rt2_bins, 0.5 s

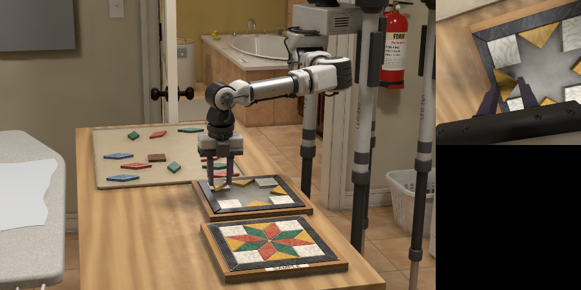R 729 362 58, 0 -2 -100, -96 26 -1, 36. Base. Camera 1436 1832 655, -41 -86 -29, -90 43 0

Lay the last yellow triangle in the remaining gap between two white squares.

0 128 135 122 129 128 134 182 128 128 128
